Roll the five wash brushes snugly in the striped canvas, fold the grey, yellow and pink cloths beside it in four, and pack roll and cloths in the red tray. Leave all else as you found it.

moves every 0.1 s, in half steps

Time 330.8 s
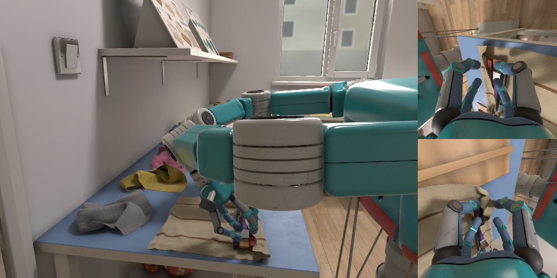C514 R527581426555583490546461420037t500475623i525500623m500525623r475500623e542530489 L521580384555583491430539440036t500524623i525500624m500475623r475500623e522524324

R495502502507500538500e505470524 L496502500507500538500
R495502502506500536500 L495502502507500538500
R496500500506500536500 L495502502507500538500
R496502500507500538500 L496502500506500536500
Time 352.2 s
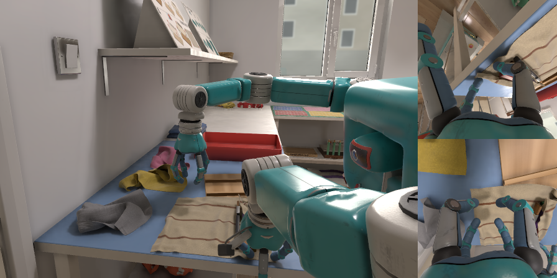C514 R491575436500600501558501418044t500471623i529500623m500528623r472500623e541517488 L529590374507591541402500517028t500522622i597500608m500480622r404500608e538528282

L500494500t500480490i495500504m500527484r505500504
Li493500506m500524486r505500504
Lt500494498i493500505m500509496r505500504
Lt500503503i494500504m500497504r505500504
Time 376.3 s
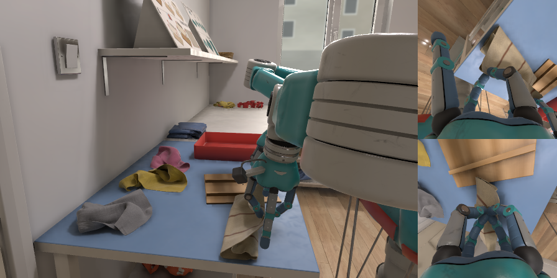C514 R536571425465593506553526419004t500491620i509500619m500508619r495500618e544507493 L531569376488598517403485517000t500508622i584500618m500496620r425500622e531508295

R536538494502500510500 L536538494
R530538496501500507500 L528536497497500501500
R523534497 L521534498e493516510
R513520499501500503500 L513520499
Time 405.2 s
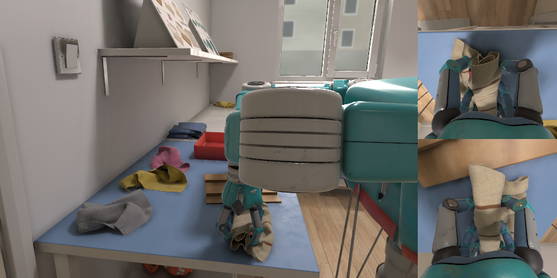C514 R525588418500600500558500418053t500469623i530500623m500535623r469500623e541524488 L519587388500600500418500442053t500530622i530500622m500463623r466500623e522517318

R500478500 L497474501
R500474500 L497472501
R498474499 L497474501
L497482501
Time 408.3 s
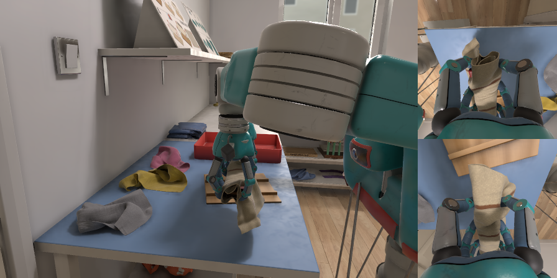C514 R520563418497600501557503418052t500469623i530500623m500534623r469500623e542510488 L514562389498600500418498442054t500530622i530500622m500463623r467500623e525504317

R476492500504498526500 L471490502507496529500
R473494501505498528500 L470492504507498529500
R472498503505498528500 L469496506505498528500
R474500504505498528500 L469498506505498528500
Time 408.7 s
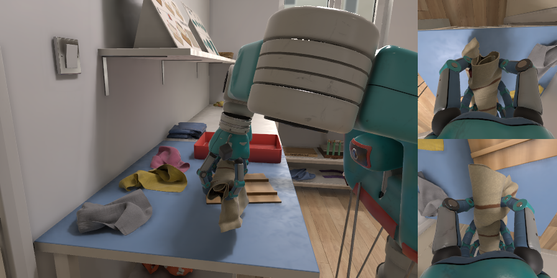C514 R513562419477597504556517419052t500469623i530500623m500534623r469500623e543507488 L507561390477597504420483442054t500530622i530500622m500463623r467500623e525502316

R476504505505500528500 L472502505507498529500
R477508503505500528500 L474508504507498529500
R485514500504498521500 L481514503505496524500
R493518501503498517500 L490518502503498517500
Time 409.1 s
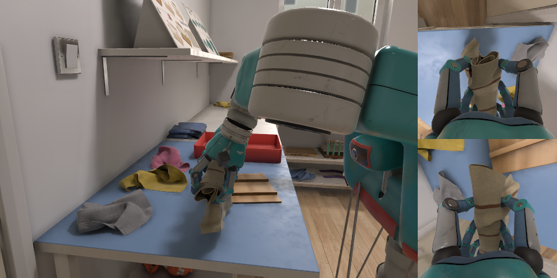C514 R507564420459591507552529419052t500469623i530500623m500534623r469500623e542507488 L501563391458591507425470441054t500530622i530500622m500463623r467500623e525502316

R503520499 L502518501
R513522495 L512520499
R522522495499500497500 L519520496501498498500e499506502
R528522495e499508497 L526518496500498496500e500500500
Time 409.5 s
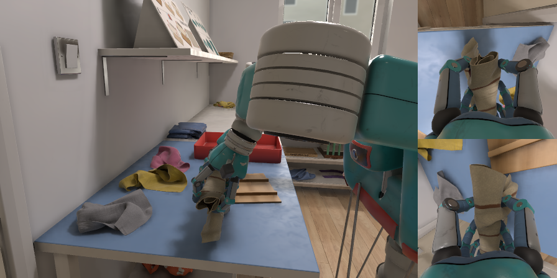C514 R509569420456589508551532420052t500469623i530500623m500534623r469500623e542510487 L503568390456589507426468441053t500530622i530500622m500463623r467500623e525505316

R534520493499500493500 L533516495499498493500e498508504
R536518492500498491500 L535516496499498493500e497508501
R527512494 L523512497
R512504499
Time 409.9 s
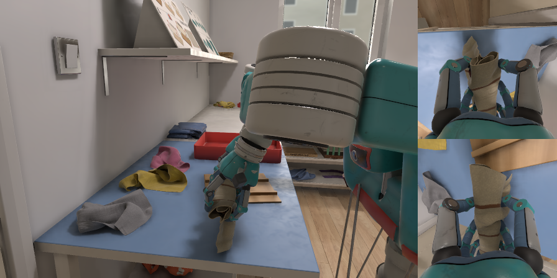C514 R515573419460591507552529420052t500469623i530500623m500534623r469500623e542511487 L509572389459591506425470441054t500530622i530500622m500463623r467500623e524506316

hold
hold
hold
hold
Rm500484496
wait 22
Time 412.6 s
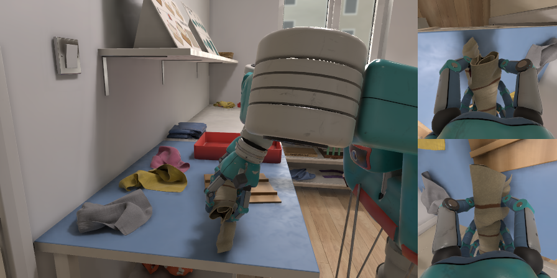C514 R515573419460591507552529420052t500469623i530500623m500534623r469500623e542511487 L509572389459591506425471441054t500530622i529500622m500463623r467500623e524506316

hold
hold
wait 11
R518504495498500495500 L519500497501498492500
R535510491497500488500 L536508494499500487500
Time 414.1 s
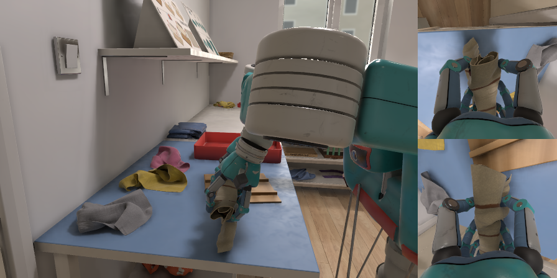C514 R516574419461592507552528419052t500469623i530500623m500534623r469500623e541511487 L510572389461592506424472441054t500530622i529500622m500463623r467500623e524506316

R543512491497500483500 L543512493499500482500
R543514493495500482500 L544512495497500481500
R541514492496500481500 L542512495496498479500
R541514492496500479500 L542512495497498477500
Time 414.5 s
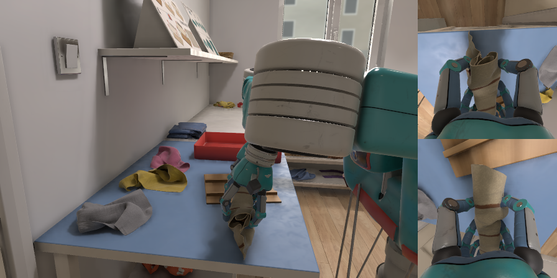C514 R525577417474596504555519419052t500469623i530500623m500534623r469500623e541514487 L519576388474596504421481442054t500530622i529500622m500463623r467500623e524508315

R542516490495500476500 L543514493498498475500
R543520491495500476500 L544518494498500475500
R541520492495500476500 L544518495497500477500
R538518493495500478500 L541514496497498477500
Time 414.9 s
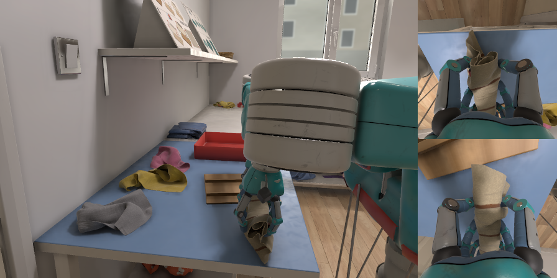C514 R534581415491600502557507418052t500469623i530500623m500534623r469500623e541519487 L528580386490599502419493442054t500530622i529500622m500463623r467500623e524512315

R524510495498500486500 L525506498498498484500
L511500500
hold
hold
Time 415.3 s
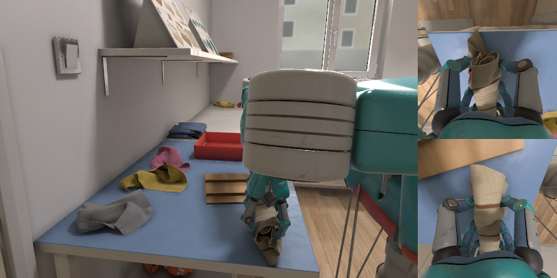C514 R537583415497600500558502418052t500469623i530500623m500534623r469500623e541521487 L531582386497600501418498442054t500530622i529500622m500463623r467500623e523513315

R501498498
hold
R501496498
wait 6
R514506498499500497500 L515506500500498496500
R526516496498500495500 L529514500500498491500
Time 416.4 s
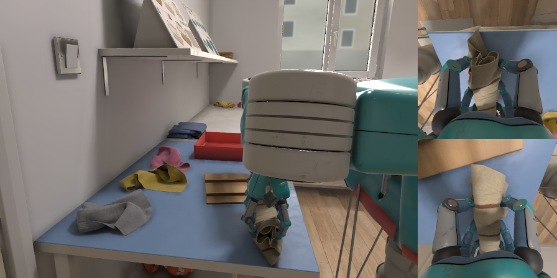C514 R538583415498600500558501418052t500469623i530500623m500534623r469500623e541522487 L532582386498600500418498442054t500530622i529500622m500463623r467500623e523514315

R530520496499500493500 L533516499500498489500e498510504
R527516494499500493500 L529514498500500491500
R525514494499500493500 L528512497499500493500
R520514494498500495500 L523512497501498494500
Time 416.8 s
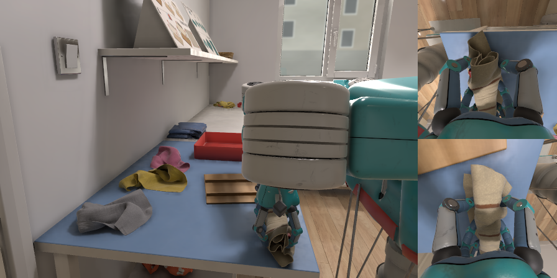C514 R544588414504600499558497418052t500469623i530500623m500534623r469500622e541525487 L538586385504600499418502442054t500530622i529500622m500463623r467500623e523516316

R515510496499500497500 L518508499
R510506498 L513504501
R505504498 L507500503501500498500
L504500502
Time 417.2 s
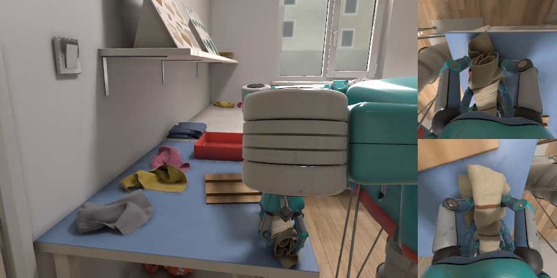C514 R546589414505600499558496419052t500469623i530500623m500534623r469500622e541526487 L541588384505600500419504442054t500530622i529500622m500463623r467500623e523517316

hold
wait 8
R498504499r515500496 Lt500491498i488500497
R498506499t500506498i491500497m500489497r510500497 L502500501499500502500t500495499i493500498m500514496r510500497
Rt500498500i501500500m500498500r499500500 Lt500503501i503500501m500505499r501500500
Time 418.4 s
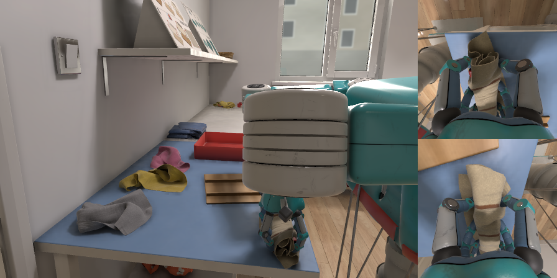C514 R546589414505600499558496419053t500468623i530500622m500534623r469500623e541527486 L541588384505600499418504442054t500531622i530500622m500463623r466500623e523517316

Rt500494501i508500501m500504501r494500501 Lt500507501i508500501m500499500r496500500
Rt500494501i508500501m500505501r493500501 Lt500508501i509500501m500499500r496500500
Rt500495500i508500501m500505500r494500500 Lt500507500i508500501r496500500
Rt500497500i506500500r496500500 Lt500503500i504500501m500499500
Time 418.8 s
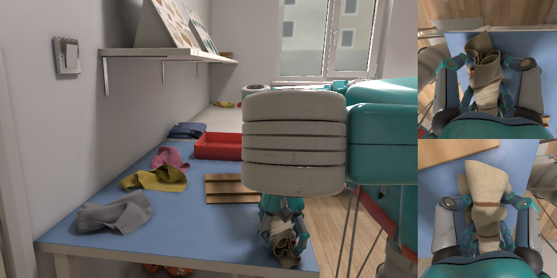C514 R546590413505600499558496418063t500461623i538500623m500538623r462500623e541527486 L541588385505600499418504442064t500539623i538500623m500462623r461500623e523517316

R500498500t500497500m500505500r497500500 Lt500503500i504500500m500496500r496500500
Rt500498500 Lt500501500i502500500
R500496500t500496500i503500500m500504500r496500500 Lt500504500i504500500m500493500r496500500
L500496500t500503500m500496500
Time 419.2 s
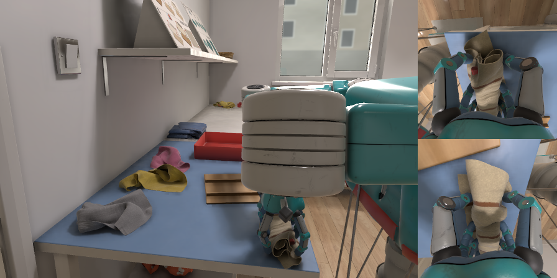C514 R546590413505600499558496418071t500458623i542500623m500542623r459500623e541527486 L541588385505600499419504442071t500542623i541500623m500457623r458500623e523517316

Rt500496500i504500500m500503500r496500500 L500494500t500504500i504500500m500496500r497500500
R500494500t500497500i504500500m500503500r496500500 Lt500503500i504500500r497500500
Ri503500500 Lm500498500
L503496499
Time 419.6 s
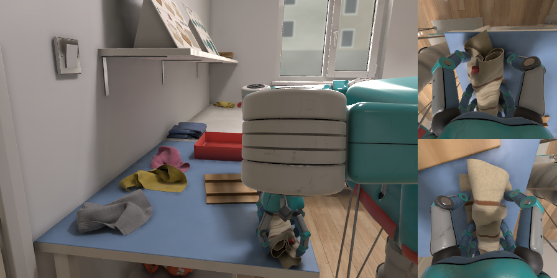C514 R546589413505600499558496418077t500455623i545500623m500545623r455500623e541527486 L540588385505600499418504442077t500545623i545500623m500455623r455500623e523517316

Lt500501500
hold
hold
R504484500 L500486500498500499500
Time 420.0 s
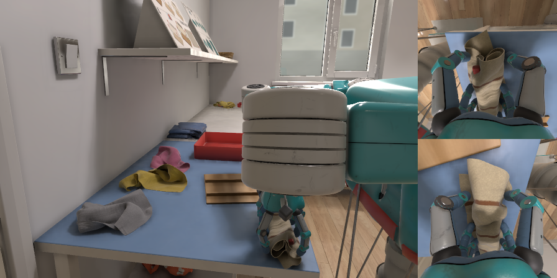C514 R546589413505600499558496418077t500455623i545500623m500545623r455500623e541527486 L541587385505600499418504442078t500546623i545500623m500455623r455500623e523517316

R506470501t500501500i499500500m500499500r501500500 L501476498t500499500i499500500m500501500r501500500
R505466502t500505499i493500499m500493499r507500499 L502470501499500502500t500495499i493500499m500508499r507500499
R503468503501502503500t500503500i497500500m500497500r503500500 L503468503501500503500t500492499i488500498m500512498r512500498
R500470504502500505500t500503500i495500500m500495500r505500500 L501470507502500505500t500499500i498500500m500502500r502500500
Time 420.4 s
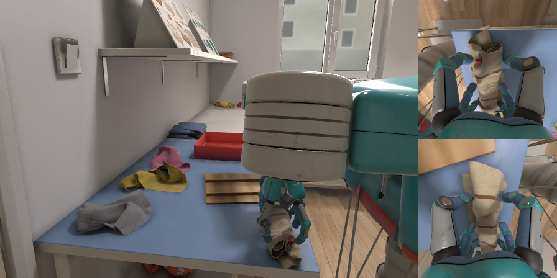C514 R546583414504600499557497418070t500458623i542500623m500541623r458500623e541523487 L540581385504600499419503442065t500540622i538500622m500462622r462500622e523514316

R500474504502500505500t500507499i490500499m500490499r510500499 L499476508t500495500i494500500m500506500r506500500
R498482504500500504500t500501500i498500500m500498500r502500500 L498482510500500504500t500498501i501500501m500499501r499500501
R496488505500500504500t500505499i493500499m500493499r507500499 L497488512500500504500t500496500i494500500m500506500r506500500
R495494506t500503501i499500501m500499501r501500501 L497494512i498500500m500502500r502500500
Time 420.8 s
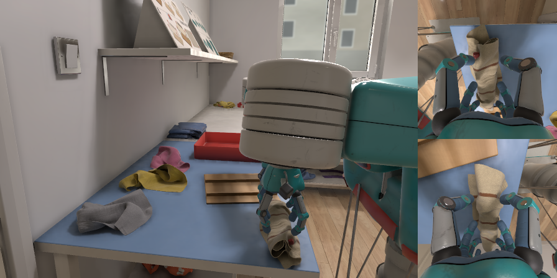C514 R545580415500600500557500418060t500462623i536500622m500536623r464500623e541520488 L540579387501600499418500442060t500538623i536500623m500464623r464500623e523511318

R495496506t500503500i496500500m500496500r504500500 L496498509t500498500i496500500m500504500r504500500
R496500505t500506499i491500498m500491498r509500498 L496502509t500493499i491500498m500508498r508500498
R496502505t500505500i496500500m500495500r505500500 L497504507t500496500i495500500m500504500r504500500
R498506505i496500501r504500501 L497508507t500496500i496500500m500504500r504500500
